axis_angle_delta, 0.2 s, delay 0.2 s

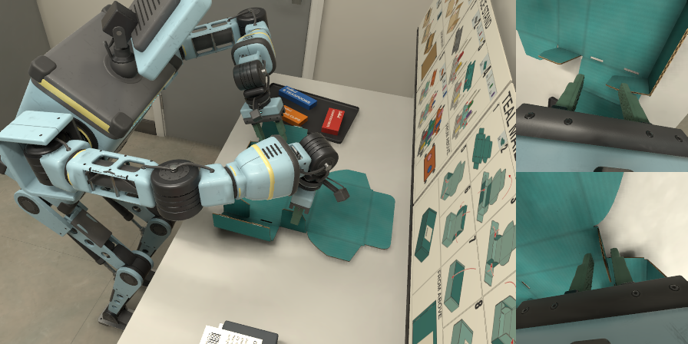R 636 -119 65, -11 1 -99, -4 -100 0, 28. L 512 122 92, 38 -1 -93, -93 3 -38, 55. Base. Camera 702 -868 893, -17 71 -68, 96 26 4

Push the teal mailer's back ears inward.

right position: 0.0 0.0 0.0; gripper: 2.3
left position: 0.0 0.0 -0.6; rotation: 0.78 0.60 -0.17 0.1; gripper: 5.6
